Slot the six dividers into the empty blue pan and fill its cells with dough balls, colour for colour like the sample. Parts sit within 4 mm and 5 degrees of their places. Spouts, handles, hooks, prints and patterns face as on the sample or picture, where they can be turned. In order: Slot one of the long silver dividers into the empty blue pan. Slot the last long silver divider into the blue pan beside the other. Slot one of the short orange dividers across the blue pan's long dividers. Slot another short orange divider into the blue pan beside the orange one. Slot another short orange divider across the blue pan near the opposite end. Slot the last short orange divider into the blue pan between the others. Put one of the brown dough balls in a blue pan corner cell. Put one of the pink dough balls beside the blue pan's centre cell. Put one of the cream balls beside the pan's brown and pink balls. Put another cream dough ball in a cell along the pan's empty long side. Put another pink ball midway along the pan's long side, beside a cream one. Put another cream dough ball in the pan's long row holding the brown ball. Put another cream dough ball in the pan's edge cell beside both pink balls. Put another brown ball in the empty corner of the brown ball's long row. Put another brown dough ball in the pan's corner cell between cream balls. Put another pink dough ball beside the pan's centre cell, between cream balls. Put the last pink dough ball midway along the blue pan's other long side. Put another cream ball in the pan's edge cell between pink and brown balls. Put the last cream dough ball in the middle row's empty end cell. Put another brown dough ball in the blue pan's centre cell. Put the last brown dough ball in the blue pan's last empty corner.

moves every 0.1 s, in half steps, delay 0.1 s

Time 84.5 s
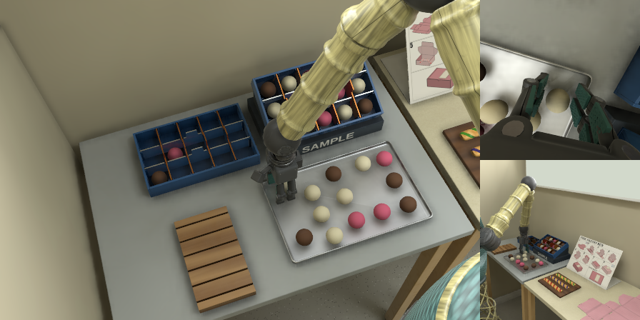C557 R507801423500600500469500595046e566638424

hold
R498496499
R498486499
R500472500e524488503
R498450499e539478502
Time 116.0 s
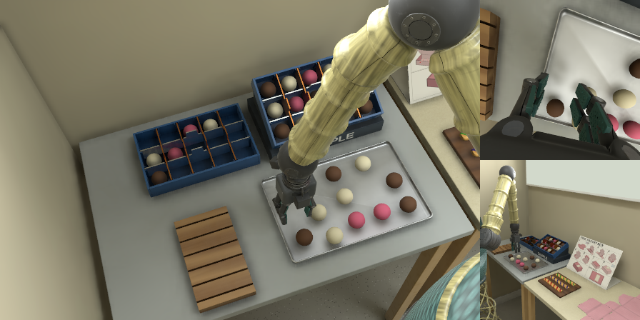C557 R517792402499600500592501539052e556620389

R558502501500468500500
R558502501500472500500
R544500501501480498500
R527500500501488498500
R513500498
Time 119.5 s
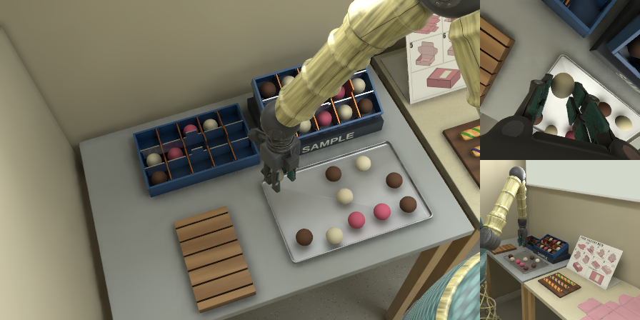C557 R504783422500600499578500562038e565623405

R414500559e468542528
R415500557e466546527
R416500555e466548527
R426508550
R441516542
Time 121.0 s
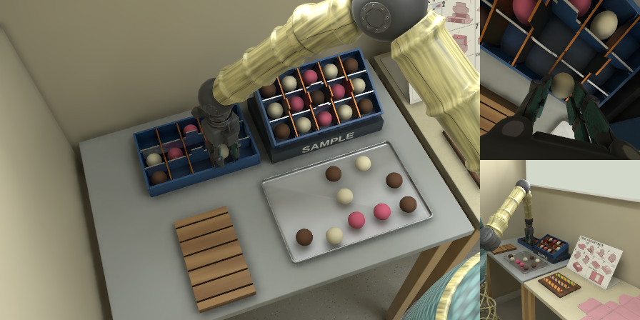C557 R471792445499600500579501561038e548647417

R500504500500500500528
hold
hold
hold
R501498498
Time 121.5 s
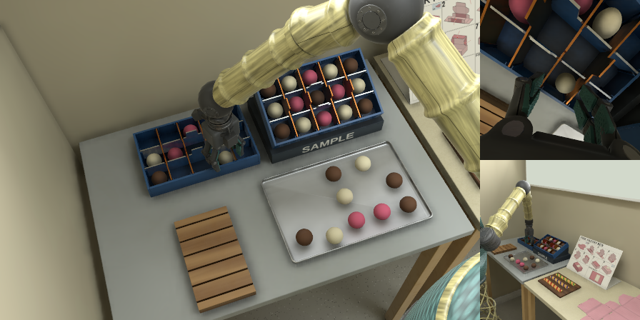C557 R471793445499600499579501561066e548647417

R501488498
R500476500
R500458500
R503444499500502500486
R516436495e533458487
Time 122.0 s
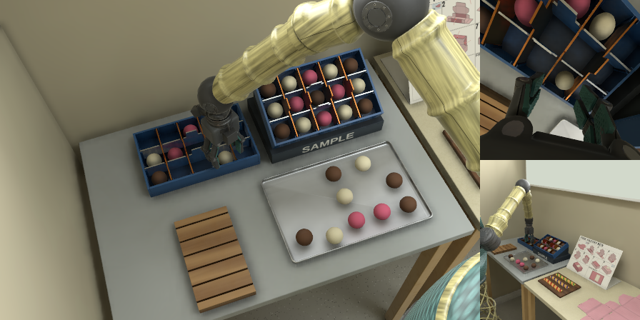C557 R471788445499600500579501561066e550644416

R533438487501504498500e544450487
R561456479
R584476472500504500500
R594490469500508500500
R596496467500508500500
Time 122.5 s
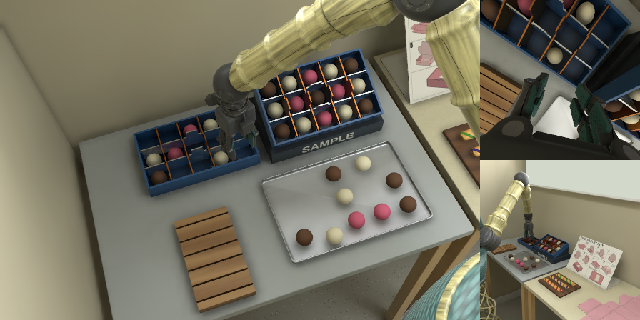C557 R484775441499600500581500559052e562630411

R598500468498506499500
R600500468499506497500
R598500468499508497500
R596500467501508498500e550468482
R596500467500506500500e549470484
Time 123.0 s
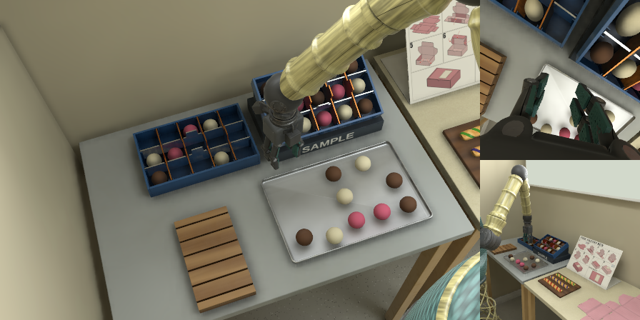C557 R511775432499600500585501553052e575618405

R598500468498506499500e546470481
R598502468499506497500e542472480
R594510469501504498500
R577528474501504498500
R558546481
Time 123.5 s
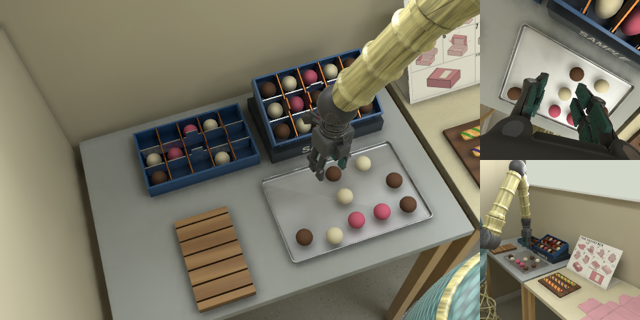C557 R540776422499600500588501548052e587611400

R530562491
R509568497
R503552499
R500532500
R501514498
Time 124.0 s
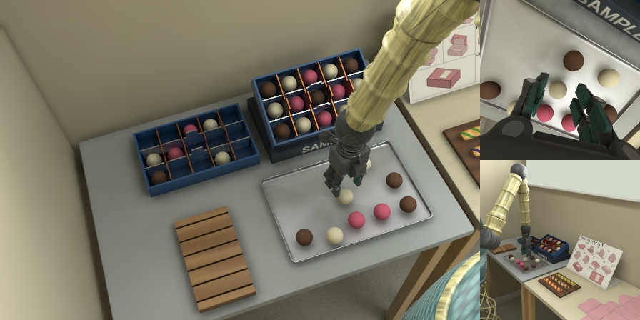C557 R546792420500600500588500547052e575618405

hold
hold
hold
R500514500
R498528499
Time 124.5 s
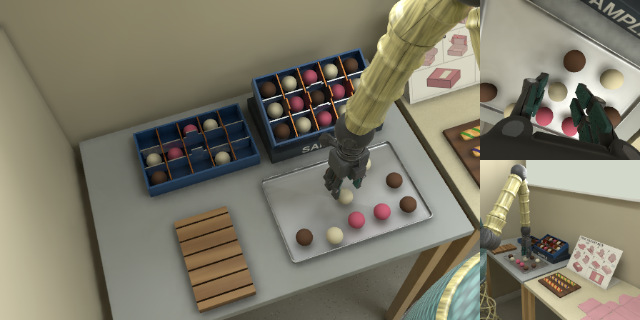C557 R546793420500600500588500547052e574619405

R498534499
R498532499
R501522498
R501510498
R500504500
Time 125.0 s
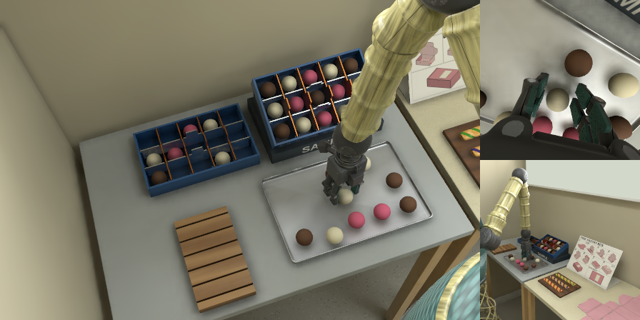C557 R546800420500600500588500547052e567625408

hold
hold
R501500498500500500486
hold
R500498500
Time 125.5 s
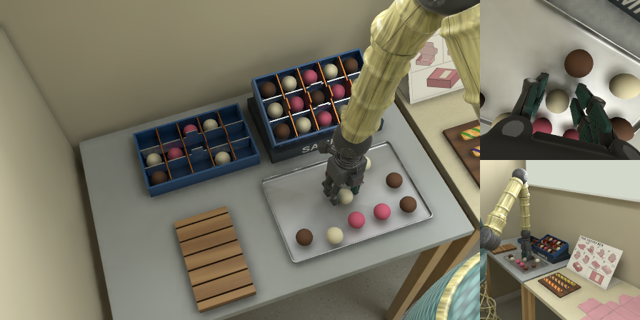C557 R546801420500600500588500547041e566625408

R500498500
R500496500
R501486498
R501472498
R500450500
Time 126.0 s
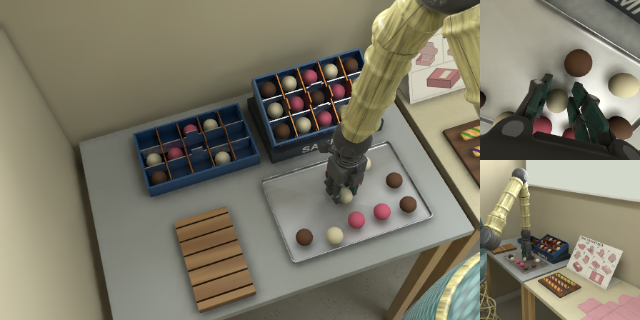C557 R546799420500600500588500547038e569623407

R496428501
R484414505e583450476
R464414514e577458480
R437438526e538484493
R415466536e495508509
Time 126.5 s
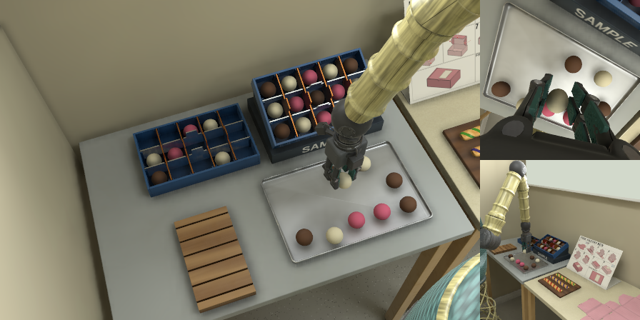C557 R542780422500600501588500547038e585612401

R401486542
R398498544
R398500544
R401500542
R401500542
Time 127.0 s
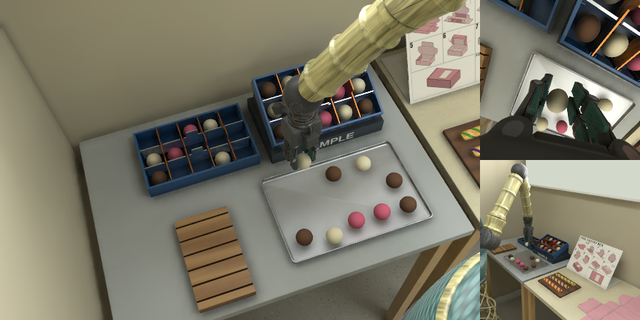C557 R513775434500600500588500547038e574620406

R399502542
R398500544e454546527
R398500544
R401500542
R401500542
